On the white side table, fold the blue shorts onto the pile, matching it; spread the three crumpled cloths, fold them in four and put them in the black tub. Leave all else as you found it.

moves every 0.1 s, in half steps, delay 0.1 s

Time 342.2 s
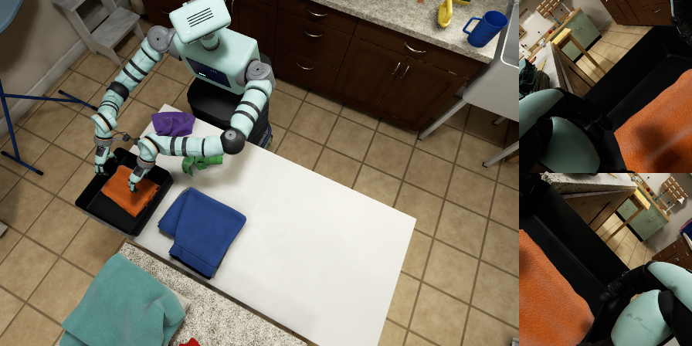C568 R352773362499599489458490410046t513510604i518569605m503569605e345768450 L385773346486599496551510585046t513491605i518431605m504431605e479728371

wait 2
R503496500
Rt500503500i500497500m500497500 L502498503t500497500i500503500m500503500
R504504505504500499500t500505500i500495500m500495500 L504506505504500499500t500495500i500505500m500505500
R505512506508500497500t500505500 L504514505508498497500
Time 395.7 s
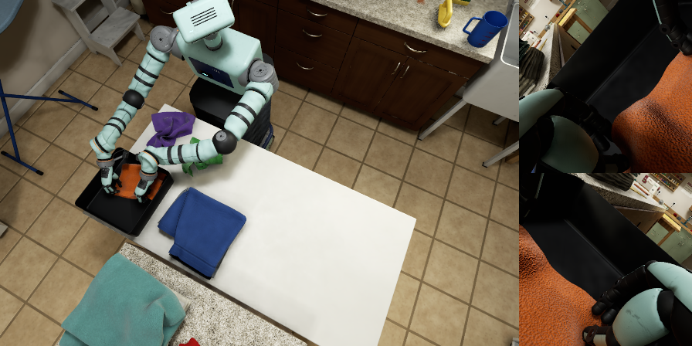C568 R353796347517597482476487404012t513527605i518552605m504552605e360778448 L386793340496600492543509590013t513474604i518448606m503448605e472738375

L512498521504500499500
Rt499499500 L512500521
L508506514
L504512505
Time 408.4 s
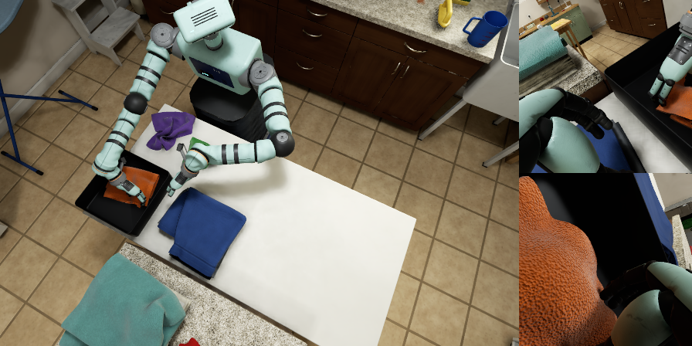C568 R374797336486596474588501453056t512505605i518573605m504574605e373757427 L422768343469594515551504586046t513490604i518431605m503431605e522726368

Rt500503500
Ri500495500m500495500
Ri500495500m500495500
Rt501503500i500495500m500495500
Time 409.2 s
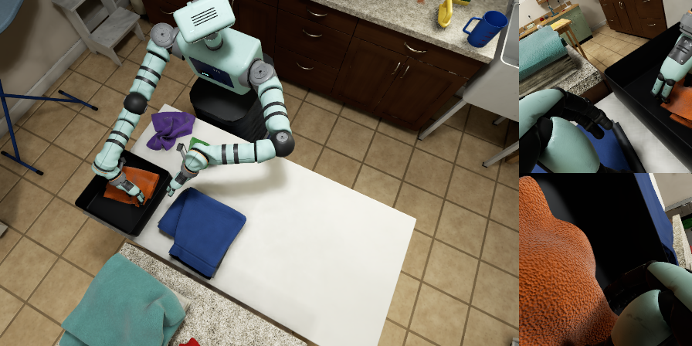C568 R374797336485596474588501453042t512508605i518562605m504562605e373757427 L422768343469594515551504586046t513490604i518431605m503431605e522726368

Rt501505500i500494500m500495500
Ri500494500m500495500
Rt501505500i500494500m500495500
Rt501506500i500494500m500495500
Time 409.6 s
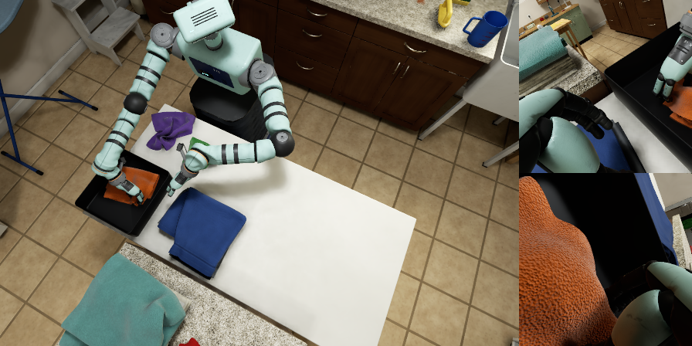C568 R374797336485596474588501453035t512509605i518556606m504556605e373757427 L422768343469594515551504586046t513490604i518431605m503431605e522726368

Rt501506500i500494500m500495500
Rt501507500i500493500m500495500
Ri500493499m500495500
Rt502502500i500492499m500494500
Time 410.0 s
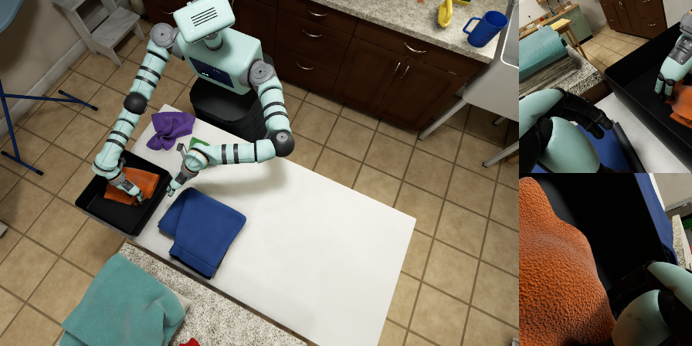C568 R374797336486596474588501453027t511511605i518550606m504550606e373757427 L422768343469594515551504586046t513490604i518431605m503431605e522726368

Ri500492499m500494500
Rm500494499
Ri500493498m500494499
Ri500493498m500494499
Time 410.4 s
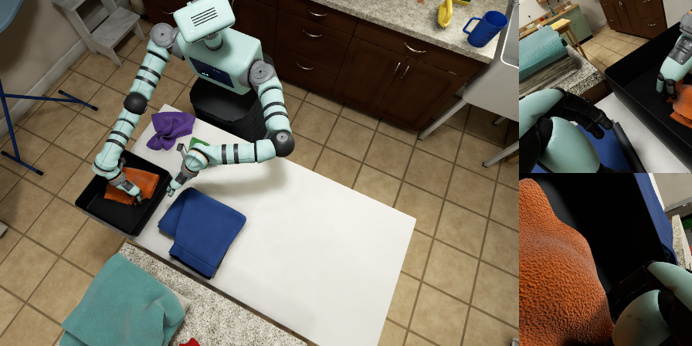C568 R374797336486596474588501453022t511509604i518544606m504544606e373757427 L422768343469594515551504586046t513490604i518431605m503431605e522726368

Rm500495500
Rm500495500
Rt502513499i499495498m500498498
Rt503529494i498486493m500493495
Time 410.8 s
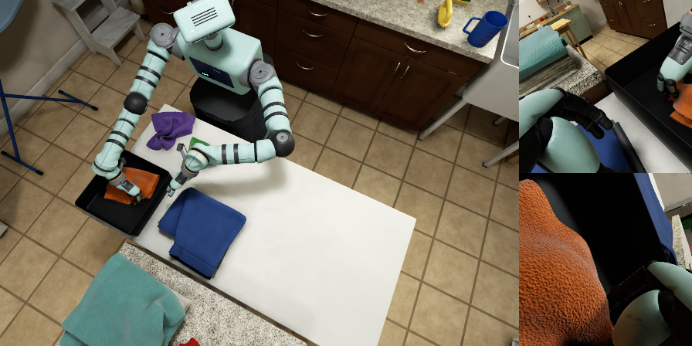C568 R374797336486596474588501453019t511509604i518541605m504540606e373757427 L422768343469594515551504586046t513490604i518431605m503431605e522726368

Rt505543486i497477487m501489492
Rt506543483i497476485m502487493
Rt506540483
Rt507541482i496476484m502487493
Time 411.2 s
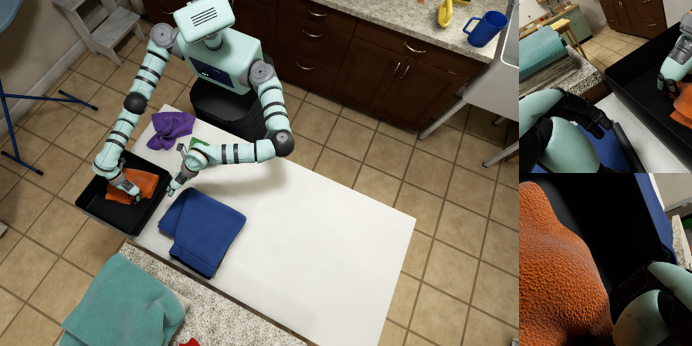C568 R374797336486596474588501453008t511518604i517538604m503538604e373757427 L422768343469594515551504586046t513490604i518431605m503431605e522726368

hold
Rt507541481m502487492
Rt507542481
hold
Rt507543481
hold
Rt507543480
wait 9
R498488514500502497500
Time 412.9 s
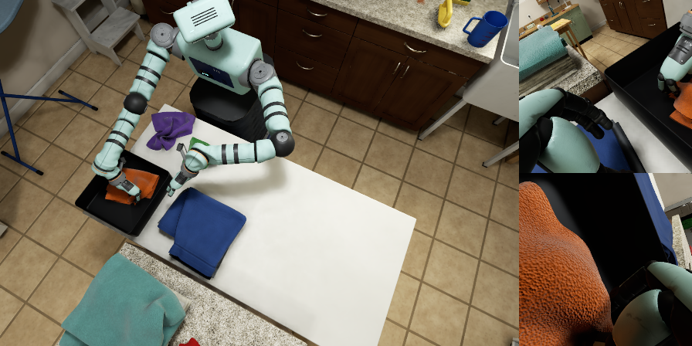C568 R374797336486596474588501453007t511519604i518538604m503538605e373757427 L422768343469594515551504586046t513490604i518431605m503431605e522726368

R494472522502506496500
R488462528503508498500
R485456533503508498500
R483454537504512495500
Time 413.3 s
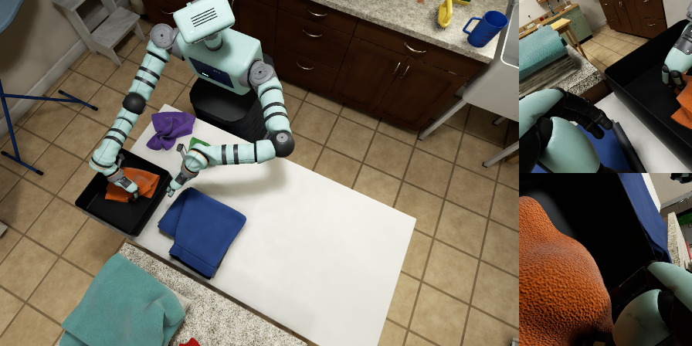C568 R372790341486596477586500449006t511519604i518538604m503539605e368762431 L422768342469594515551504586046t513490604i518431605m503431605e522726368

R478454538503516493500
R474454539501518492500t507542480
R470454541503518490500
R468458538502516489500
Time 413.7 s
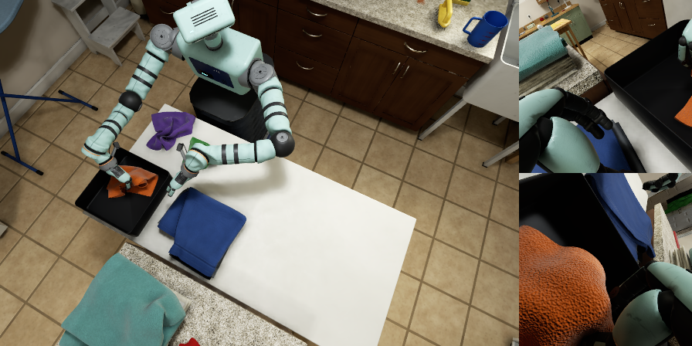C568 R367782348488597479579497439006t510519604i518538604m503539605e361765437 L422768343469594515551504586046t513490604i518431605m503431605e522726368

R467460536499514488500
R466464535497512490500
R465468530496510491500
R467474526497508492500
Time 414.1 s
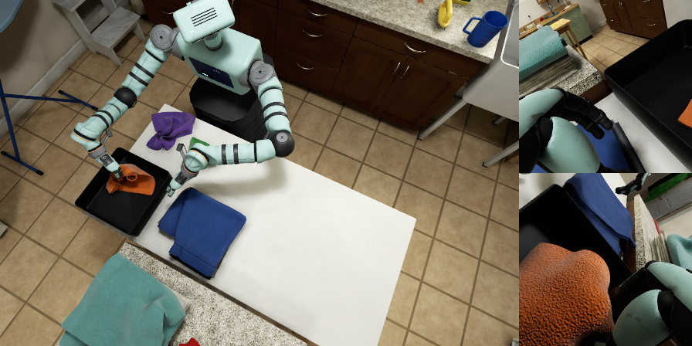C568 R360774356494598479572490431006t510520604i518538604m503539605e355766443 L422768343469594515551504586046t513490604i518431605m503431605e522726368

R474478522498506494500
R485486513499504496500
hold
R500496503
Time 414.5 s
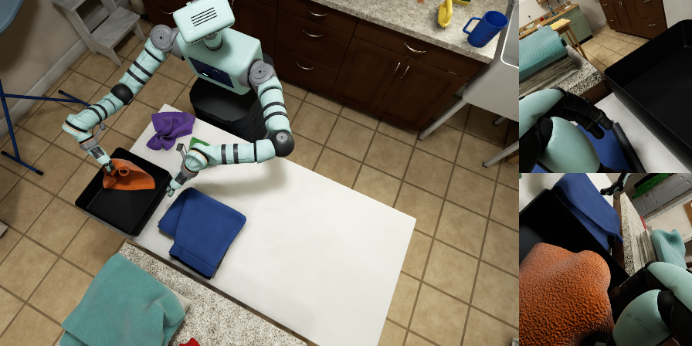C568 R355770359497597478569486429006t509520604i518538604m503539606e352765445 L422768343469594515551504586046t513490604i518431605m503431605e522726368

hold
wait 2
R502494503
R504480502
R506466501500500497500
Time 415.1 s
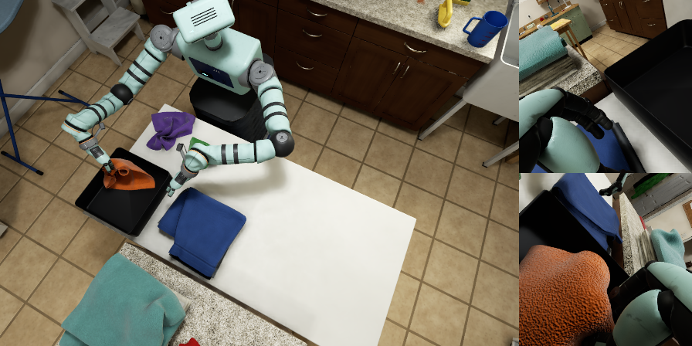C568 R355768359497598478569486429006t509520604i518538604m503539606e352764445 L422768343469594515551504586046t513490604i518431605m503431605e522726368

R507454500502500496500e504476482
R510450500502502496500 Le494494499
R510446500502502496500
R511440502501500494500
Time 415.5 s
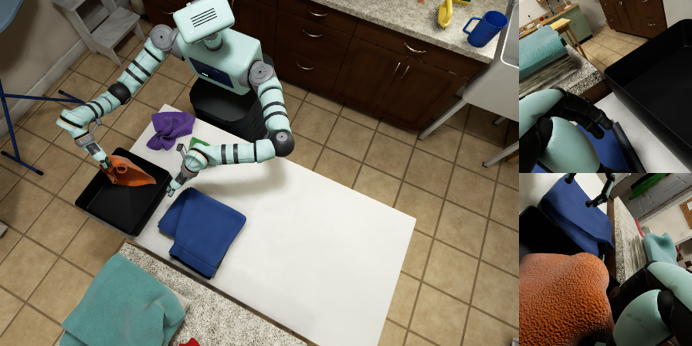C568 R357759358500598479568485428006t509520604i518538604m503539606e352759442 L422768342469594515551504586046t513490604i518431605m503431605e522725368

R514438502501502494500
R517436503501502494500
R517434503503500493500
R517432503503502493500
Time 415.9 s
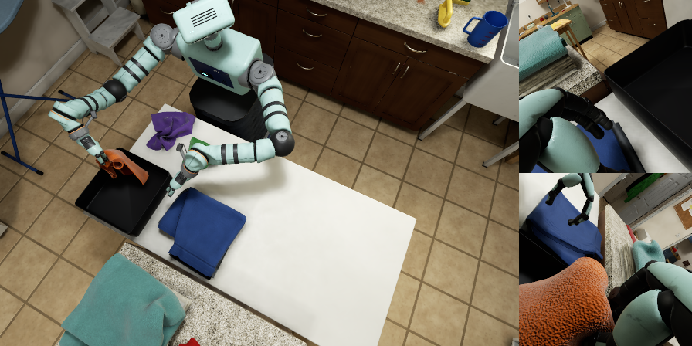C568 R360746358504598481567483427006t509520604i518538604m503539606e351750439 L422768343469594515551504586046t513490604i518431605m503431605e522725368

R520430503501504494500
R522428506500504493500
R523424508500504493500
R524420510500506493500
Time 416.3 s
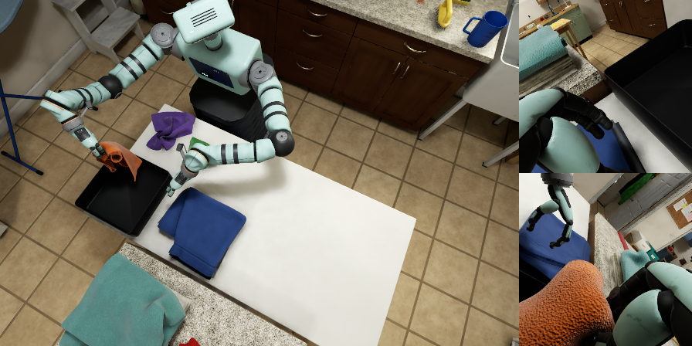C568 R365730359508598481564481425006t509520604i518538604m503539606e352740437 L422768343469594515551504586046t513490604i518431605m503431605e522725368

R528422512500506493500
R529428513500506493500e513462488
R531438515500504493500
R533448518500504493500
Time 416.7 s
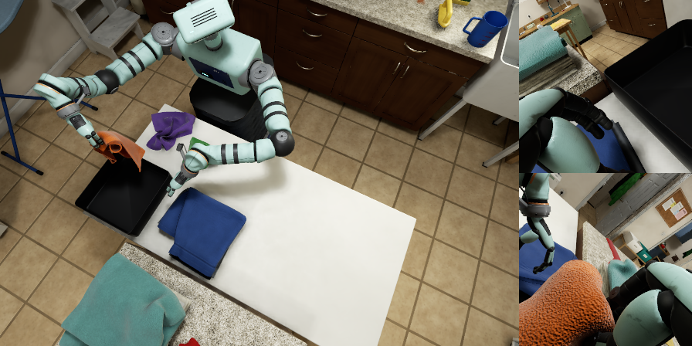C568 R371715361512597481559478423006t508520604i518538604m503540606e353731435 L422768343469594515551504586046t513490604i518431605m503431605e522725368

R532458521499506496500
R535466524499508496500
R538472529499510498500
R539478533500510500500
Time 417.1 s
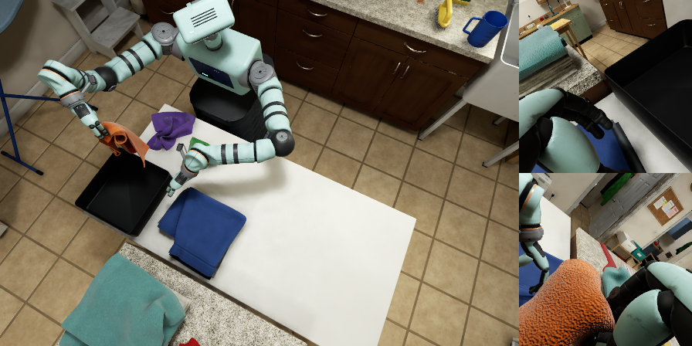C568 R379708366513597480554476419006t508520604i518538604m503540606e352728436 L422768343469594515551504586046t513490604i518431605m503431605e522725368

R539482536499508498500
R537486537499508498500
R536490536502508499500
R532492534502506499500
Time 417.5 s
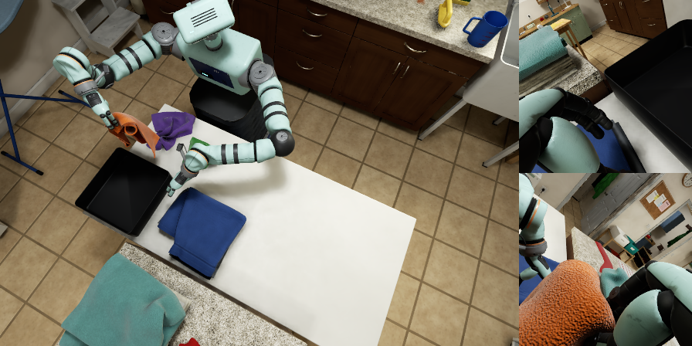C568 R387706373512597479548476416006t508520604i518538604m503540606e349727439 L422768343469594515551504586046t513490604i518431605m503431605e522725368

R520496520
R506498508e505506494
hold
hold
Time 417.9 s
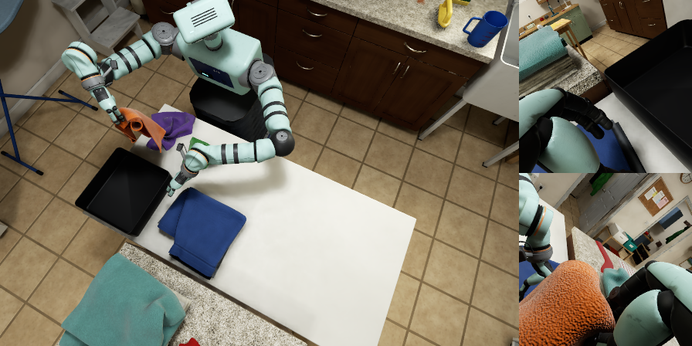C568 R389706375512597479547476415006t508520604i518538604m503540606e349727439 L422768343469594515551504586046t513490604i518431605m503431605e522725368

hold
hold
hold
hold
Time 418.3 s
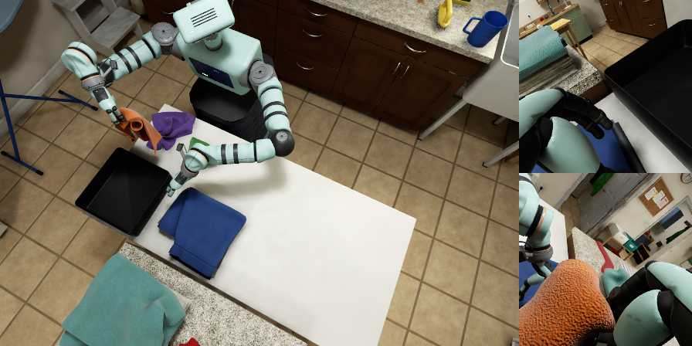C568 R389706376512597479548476415006t508520604i518538604m503540606e349727439 L422768343469594515551504586046t513490604i518431605m503431605e522725368

hold
B500501500
B499505500
R502496503 B497512500
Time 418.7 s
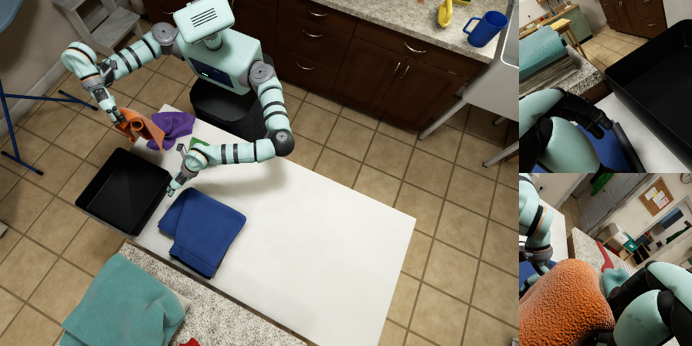C568 R389706375512597479548476415006t508520604i518538604m503540606e350727439 L422768342469594514551504586046t513490604i518431605m503431605e523725368

L504496502500500500500 B495521500
B494528500
B492535500
B491541500
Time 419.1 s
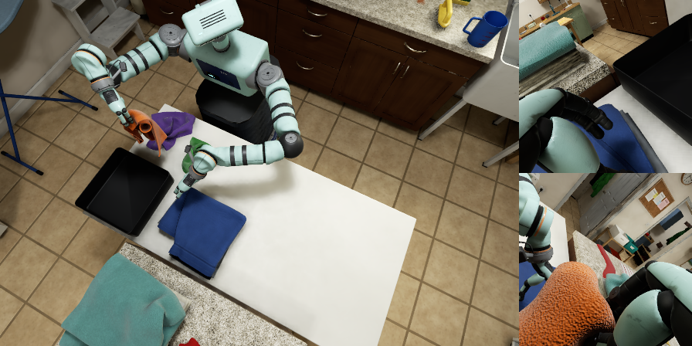C568 R401706373512597479548476415006t508520604i518538604m503540606e362727436 L434768340469594514551504586046t513490604i518431605m503431605e535725366

B490547500
B489552500
B487557500
B486561500
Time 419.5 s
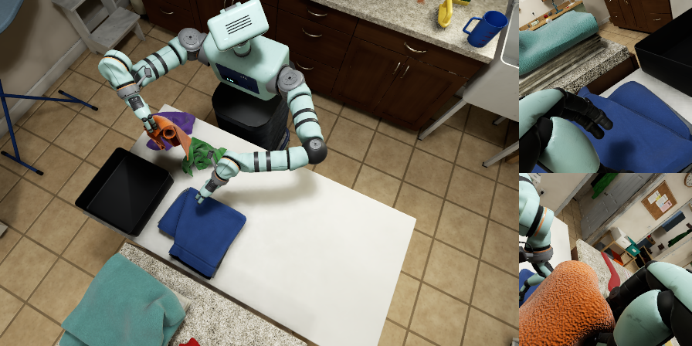C568 R423706367512597479548476415006t508520604i518538604m503540606e384727431 L456768334469594515551504586046t513490604i518431605m503431605e557725360

B486565500
B486567500
L503498500 B485568500
B484569500
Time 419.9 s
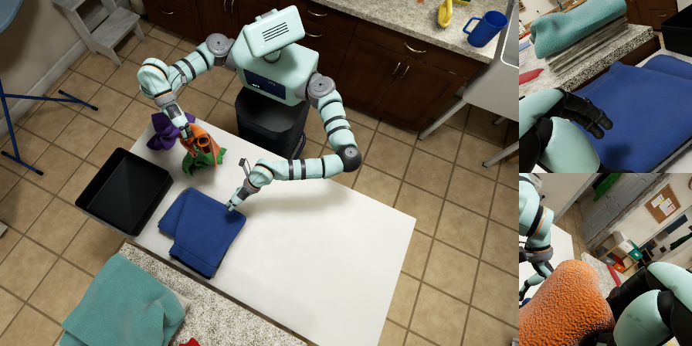C568 R453706360512597479548476415006t508520604i518538604m503540606e413727424 L486768327469594515551504586046t513490604i518431605m503431605e586725353

B484569500
B485568500
B486566500
B486564500
